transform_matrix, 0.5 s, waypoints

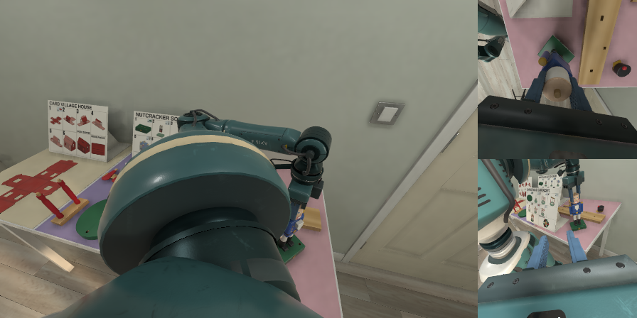R 294 -103 327, -26 93 -26, 96 27 -1, 34. L 285 339 212, 0 0 -100, 69 72 1, 41. Base. Head 74 37. Camera 53 84 618, 22 77 -61, 96 -27 0
right matrix: -0.062 0.964 -0.259 0.294 0.257 0.266 0.929 -0.103 0.964 -0.009 -0.264 0.327; gripper: 0.034
left matrix: -0.719 0.695 0.004 0.285 0.695 0.719 0.004 0.339 -0.001 0.006 -1.000 0.212; gripper: 0.041
base: 0.000 0.000 0.000
head: 1.294 0.650

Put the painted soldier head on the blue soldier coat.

left matrix: -0.719 0.695 0.006 0.285 0.695 0.719 0.011 0.339 0.003 0.012 -1.000 0.208; gripper: 0.031
head: 1.292 0.650
